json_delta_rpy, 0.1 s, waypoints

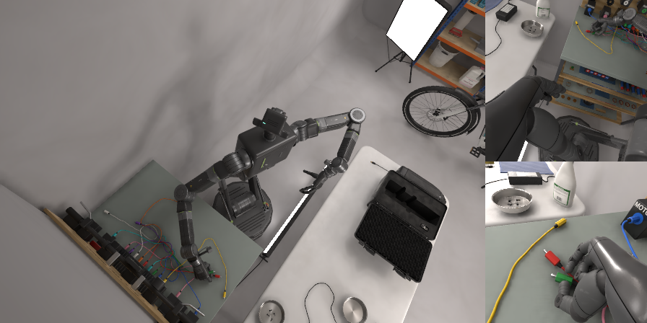R 370 -541 7, 14 42 -90, 95 -32 0, 5, tips 18 33 106, 18 62 108, 6 44 74, -10 41 66, -22 39 60. L 235 134 258, -63 -41 -66, -71 65 27, 96, tips 15 12 123, 21 -106 124, 4 -106 125, -13 -107 122, -28 -104 102. Base. Camera 539 -696 1720, -35 35 -87, 53 84 13

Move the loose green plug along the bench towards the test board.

{"right": {"position": {"x": 0.5, "y": 0.6, "z": -7.2}, "rotation": {"roll": -0.1, "pitch": 0.0, "yaw": -0.1}, "grip": 0.06, "thumb": {"thumb_x": -0.1, "thumb_y": -0.8, "thumb_z": 0.4}, "index": {"index_x": 0.0, "index_y": 0.8, "index_z": 0.3}, "middle": {"middle_x": 0.2, "middle_y": 0.1, "middle_z": -0.5}, "ring": {"ring_x": -0.1, "ring_y": 0.1, "ring_z": -0.3}, "little": {"little_x": 0.4, "little_y": 0.5, "little_z": -0.7}}, "left": {"position": {"x": 0.3, "y": -0.6, "z": 0.0}, "rotation": {"roll": 0.4, "pitch": -0.3, "yaw": -0.2}}, "base": {"forward": 0.0, "left": 0.1, "turn_left": 0.0}}
